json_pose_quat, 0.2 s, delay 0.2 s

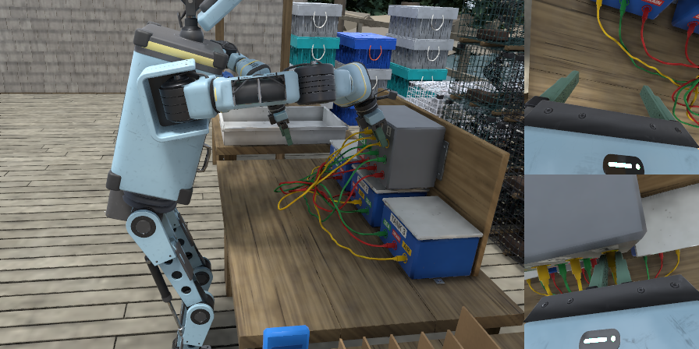R 653 -93 311, 50 -1 -87, 0 -100 2, 14. L 425 312 201, 35 0 -94, 0 -100 0, 110. Base. Camera 71 -1358 738, 14 91 -38, 99 -14 3
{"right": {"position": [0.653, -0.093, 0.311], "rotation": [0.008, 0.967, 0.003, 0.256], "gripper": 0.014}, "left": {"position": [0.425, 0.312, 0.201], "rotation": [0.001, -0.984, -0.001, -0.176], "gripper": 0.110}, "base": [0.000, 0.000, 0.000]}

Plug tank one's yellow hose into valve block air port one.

{"right": {"position": [0.651, -0.092, 0.312], "rotation": [0.008, 0.966, 0.003, 0.260], "gripper": 0.030}, "left": {"position": [0.424, 0.312, 0.201]}}
